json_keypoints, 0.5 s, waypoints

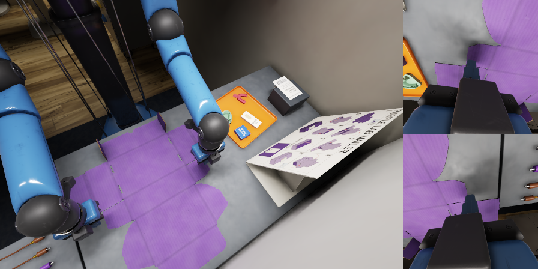R 603 -215 54, 0 0 -100, 1 -100 0, 0. L 600 165 54, 0 0 -100, 1 -100 0, 0. Base. Camera 764 -6 678, -36 30 -88, 52 85 8
{"right": {"points": [602.8, -214.9, 173.9, 602.8, -205.0, 53.9, 603.1, -225.0, 53.9]}, "left": {"points": [600.1, 165.4, 174.1, 600.3, 154.9, 54.1, 600.1, 174.9, 54.0]}, "base": [0.0, 0.0, 0.000]}

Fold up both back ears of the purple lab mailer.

{"right": {"points": [602.9, -211.1, 131.3, 602.8, -201.2, 11.3, 603.0, -221.2, 11.3]}, "left": {"points": [599.5, 162.2, 130.7, 599.6, 151.7, 10.7, 599.4, 171.7, 10.6]}, "base": [0.2, 0.0, 0.000]}
